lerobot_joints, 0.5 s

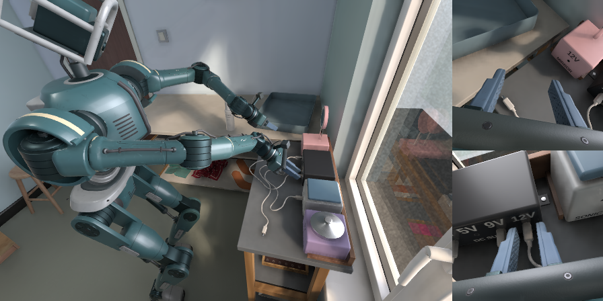R joints 78 -12 -118 44 42 -59 -80, 663 32 48, 75 -18 -64, -23 -97 -1, 25. L joints 81 47 -99 101 -150 73 96, 592 284 123, 67 32 -67, 44 -90 1, 60. Torso joints 346. Base. Camera 472 -572 620, -9 80 -59, 99 4 -10
{"right_j1.pos": 77.9, "right_j2.pos": -12.2, "right_j3.pos": -118.4, "right_j4.pos": 43.8, "right_j5.pos": 42.5, "right_j6.pos": -58.5, "right_j7.pos": -79.8, "right_grip.pos": 22, "left_j1.pos": 80.7, "left_j2.pos": 47.2, "left_j3.pos": -99.5, "left_j4.pos": 100.7, "left_j5.pos": -149.6, "left_j6.pos": 73.4, "left_j7.pos": 96.1, "left_grip.pos": 54, "t1.pos": 346.3, "forward.pos": 0.0, "left.pos": 0.0, "turn_left.pos": 0.0}

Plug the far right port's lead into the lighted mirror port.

{"right_j1.pos": 81.7, "right_j2.pos": -10.2, "right_j3.pos": -119.4, "right_j4.pos": 50.6, "right_j5.pos": 44.5, "right_j6.pos": -61.8, "right_j7.pos": -77.0, "right_grip.pos": 22, "left_j1.pos": 77.1, "left_j2.pos": 40.1, "left_j3.pos": -98.5, "left_j4.pos": 95.2, "left_j5.pos": -150.4, "left_j6.pos": 85.5, "left_j7.pos": 107.4, "left_grip.pos": 54, "t1.pos": 345.2, "forward.pos": 0.2, "left.pos": 0.0, "turn_left.pos": 0.0}
